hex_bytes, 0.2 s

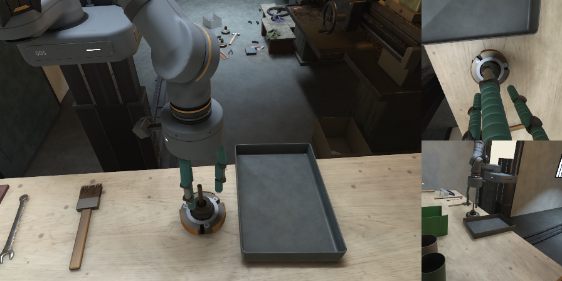R -45 467 357, -1 100 1, 59 1 -81, 62. Camera 568, -3 68 73, 100 5 0

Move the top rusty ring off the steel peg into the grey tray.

8008009507F87FB80083E
